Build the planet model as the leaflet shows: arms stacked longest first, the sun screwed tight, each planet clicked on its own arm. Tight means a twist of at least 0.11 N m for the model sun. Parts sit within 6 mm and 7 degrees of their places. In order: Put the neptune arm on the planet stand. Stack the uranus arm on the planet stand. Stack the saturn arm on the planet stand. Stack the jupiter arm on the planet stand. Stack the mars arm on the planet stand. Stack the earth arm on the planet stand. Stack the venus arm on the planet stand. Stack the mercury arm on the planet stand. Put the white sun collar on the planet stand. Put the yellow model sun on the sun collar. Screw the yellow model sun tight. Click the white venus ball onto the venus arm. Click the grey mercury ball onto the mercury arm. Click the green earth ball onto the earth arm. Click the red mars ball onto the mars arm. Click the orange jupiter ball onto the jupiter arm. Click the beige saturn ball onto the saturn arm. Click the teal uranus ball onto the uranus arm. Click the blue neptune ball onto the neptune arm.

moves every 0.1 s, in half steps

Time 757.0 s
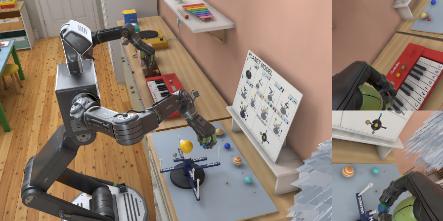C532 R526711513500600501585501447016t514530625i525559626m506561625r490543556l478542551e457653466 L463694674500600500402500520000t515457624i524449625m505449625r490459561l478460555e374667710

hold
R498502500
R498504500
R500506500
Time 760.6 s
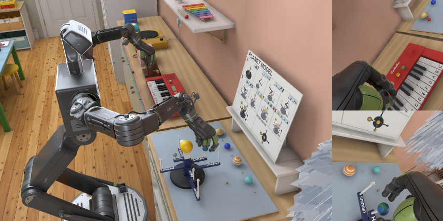C532 R526714513500600501585501447038t515520624i524573626m506573625r490541563l478540557e458654466 L463694674500600500402500520000t515457624i524449625m505449625r490459561l478460555e374667710

R498496502t500501500r500500502l500500502
R500480510500494500500r500500502
R503468525500484500500
R508486557500464500500r500499501l501500501e515486517
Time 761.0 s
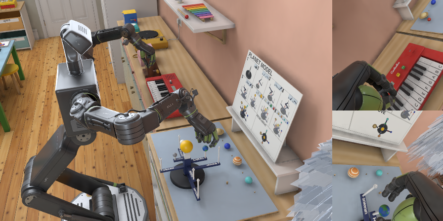C532 R527710517500600501589501454037t515521624i524573626m506573625r490541565l478540558e458653467 L463694674500600500402500520000t515457624i524449625m505449625r490459561l478460555e374667710

R513514583500450500500r500499501e525490526
R509518561500464500500
Rr500500501l500499501
hold
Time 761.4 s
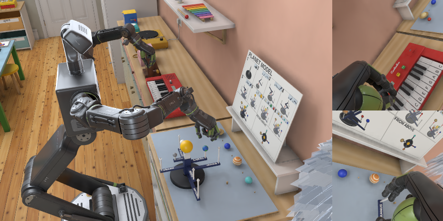C532 R528713528499600501596501473037t515521624i524573626m506573625r490540566l479539559e462652471 L463694674500600500402500520000t515457624i524449625m505449625r490459561l478460555e374667710

hold
hold
R498498500
R503506525500484500500t500504499i499497499m500498499
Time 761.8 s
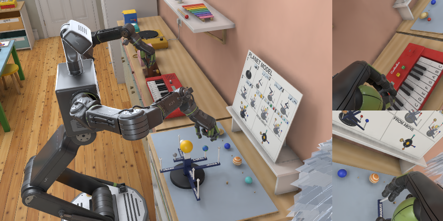C532 R528713528499600501597501475037t515521624i524573626m506573625r490540566l479539560e462652470 L463694674500600500402500520000t515457624i524449625m505449625r490459561l478460555e374667710

R510520568500458500500t501513497i499492498m500494498r500500498l500501498
R516530598500440500500t501506499i499496499m500497499r500500499l500500499
R518532608500434498500t501513497i499493499m500494499r500500498l500500498e541506546
R517534610500432498500t499494502i501503501m500502501r500500501l501500501e542506552
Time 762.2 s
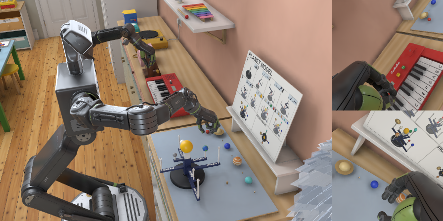C532 R531718546499600501599501512023t516530623i523567624m506568624r490540565l478539558e469653478 L463694674500600500402500520000t515457624i524449625m505449625r490459561l478460555e374667710

R515534610502432500500i501503501e543512556
R516536608502432500500e542518560
R516538606502434498500
R516544598502436498500
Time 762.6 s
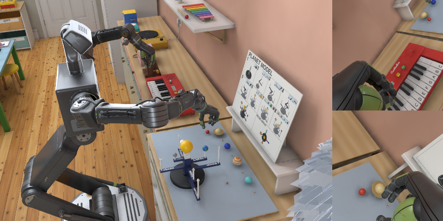C532 R535728572499600500578501563031t514524624i524570625m506571625r490540566l479539559e478657491 L463694674500600500402500520000t515457624i524449625m505449625r490459561l478460555e374667710

R512548585502440498500
R509552561502452498500
R505554534502468498500
R502542511502484498500
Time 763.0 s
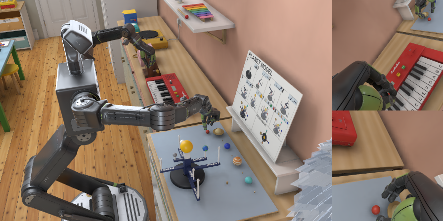C532 R537739583499600501555500583032t514524624i524570625m506571625r490540566l479539559e484668502 L463694674500600500402500520000t515457624i524449625m505449625r490459561l478460555e374667710

R498520500
R498502498500498500500
R498498498
hold
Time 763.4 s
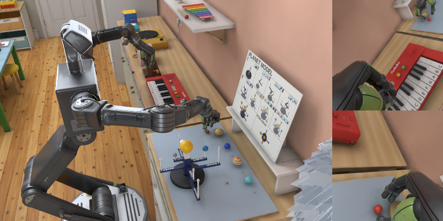C532 R537741583499600501554500584032t514524624i524570625m506571625r490540566l479539559e484671503 L463694674500600500402500520000t515457624i524449625m505449625r490459561l478460555e374667710

hold
R498504498
R498512498
R498520498
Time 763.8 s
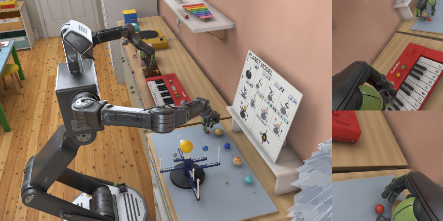C532 R537743584499600501554500584032t514524624i524570625m506571625r490540566l479539559e484671503 L463694674500600500402500520000t515457624i524449625m505449625r490459561l478460555e374667710

R498522498
R498516498e502502502
R498508498
hold
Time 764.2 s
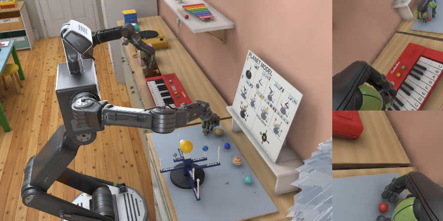C532 R537746584499600501554500584032t514524624i524570625m506571625r490540566l479539559e484673504 L463694674500600500402500520000t515457624i524449625m505449625r490459561l478460555e374667710

hold
R498498498
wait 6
Rt501506500i500495500m500496501
R498498498500498498500
Rt500506500i500495500m500495500
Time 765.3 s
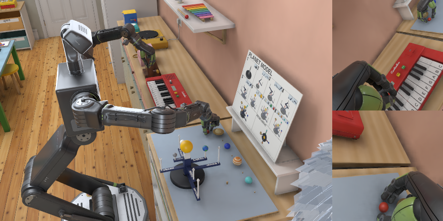C532 R537746583500600501553499585023t515528625i524566625m506567626r490540566l479539559e484673504 L463694674500600500402500520000t515457624i524449625m505449625r490459561l478460555e374667710

R498498498500502500500t500505500i500495500m500494500
Rt500504500i500495500m500494500
Rt500505500i500495500m500495500
Rt500505500i500495500m500494500
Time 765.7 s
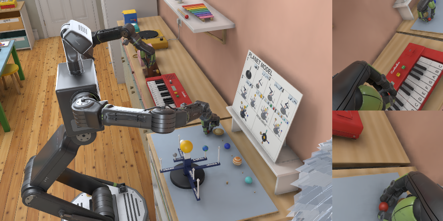C532 R537746583500600501554500584014t515533625i524561626m506561626r490540566l479539559e484673504 L463694674500600500402500520000t515457624i524449625m505449625r490459561l478460555e374667710

Rt500500499i500499500m500494500
R498496498t500503499i499498499m500499499
R497492497t501509497i499496498m500497497r500500499l500500499
R498486498t501514496i499495498r500500497l500500497
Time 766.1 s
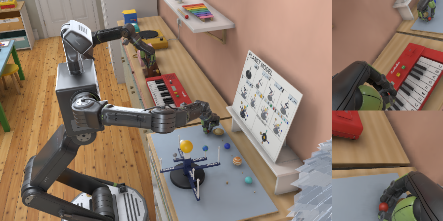C532 R537745583500600501554500584012t515533624i524560625m506559625r490540565l479539559e484672503 L463694674500600500402500520000t515457624i524449625m505449625r490459561l478460555e374667710

R498482498t501512497
R498480498m500496499r500500497
R498482498i499494498m500495498r500500497l501500498
R498488498l501501498
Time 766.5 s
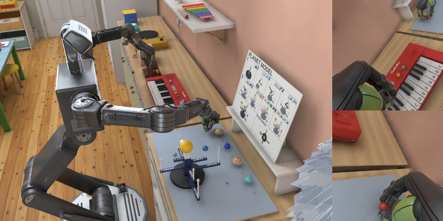C532 R537742583500600501554500584011t515534624i524560625m506560625r490540562l479539556e484671503 L463694674500600500402500520000t515457624i524449625m505449625r490459561l478460555e374667710

Rr500500497l501501498
Rt501511496r500500497l500500498
Rl500500498
R498490500r499501497l500500498
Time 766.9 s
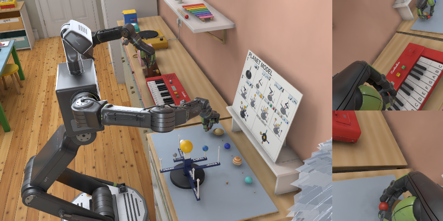C532 R537742583500600501554500584011t515534624i524560625m506560625r491540559l479540553e484670503 L463694674500600500402500520000t515457624i524449625m505449625r490459561l478460555e374667710

R498460500t501511497l500501498
R500426498
R499394496e492448490
R496376491t501512496i498493498m500494498r500502499l500501499e488440487
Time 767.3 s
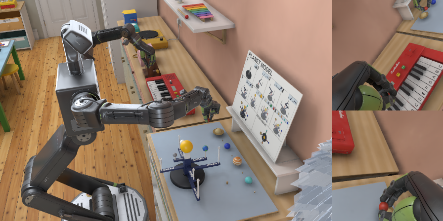C532 R537724583500600501554499584011t515534624i524560625m506560625r490541557l479541552e483664501 L463694674500600500402500520000t515457624i524449625m505449625r490459561l478460555e374667710

R491370474t501513496e481444473
R485378454e474452460
R478398424t501514496i499492498e464468437
R471424398m499494497e452480418
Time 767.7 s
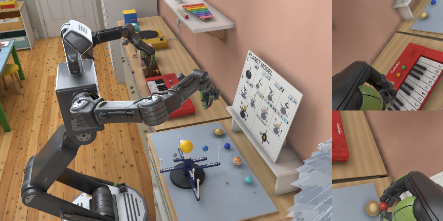C532 R533700571500600501554499584010t515534624i524560626m506560625r490543556l478542551e477653492 L463694674500600500402500520000t515457624i524449625m505449625r490459561l478460555e374667710

R467458378e444498408
R464482372e436514406
R463494367e433524412
R463498367e426528416
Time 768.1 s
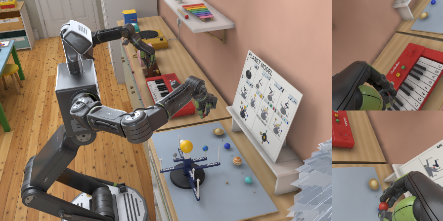C532 R526696543500600501554499584010t515534624i524560626m506559625r490543556l478542551e464655471 L463694674500600500402500520000t515457624i524449625m505449625r490459561l478460555e374667710

R463500369
R463502369
R463500367
R465502370
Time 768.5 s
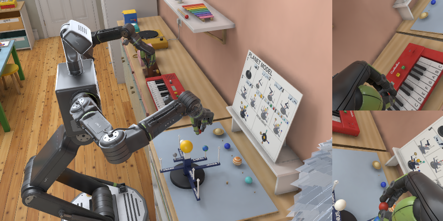C532 R519696515500600501554499584010t515534624i524560626m506559625r490543556l478542551e447663457 L463694674500600500402500520000t515457624i524449625m505449625r490459561l478460555e374667710

R464508372
R465516376
R470534391
R477550415
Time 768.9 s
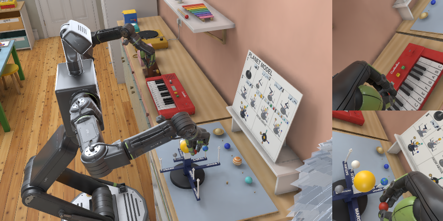C532 R512702490500600501554499584010t515534624i524560626m506559625r490543556l478542551e433670449 L463694674500600500402500520000t515457624i524449625m505449625r490459561l478460555e374667710

R486558450
R493556476
R497536493
hold
